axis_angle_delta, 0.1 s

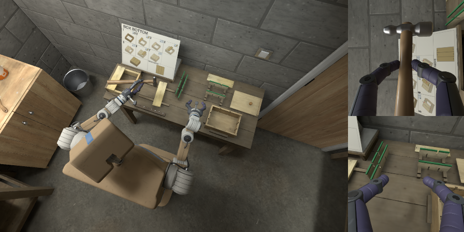R 514 -213 206, 81 12 -57, 14 -99 0, 59, tips 0 -38 146, 0 38 147. L 499 151 276, 90 -43 0, 0 0 -100, 15, tips 0 16 145, 0 -16 146. Base. Camera 16 -251 1385, 29 12 -95, 34 -94 -1

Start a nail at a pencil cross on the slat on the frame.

right position: 0.0 0.1 0.0; gripper: 5.9; thumb: 0.0 0.0 0.0; index: 0.0 0.0 0.0
left position: 0.0 0.1 0.1; rotation: -0.89 -0.45 -0.01 0.4; gripper: 0.1; thumb: 0.0 -2.7 -1.4; index: 0.0 3.9 -2.4
base: 0.4 6.4 0.1
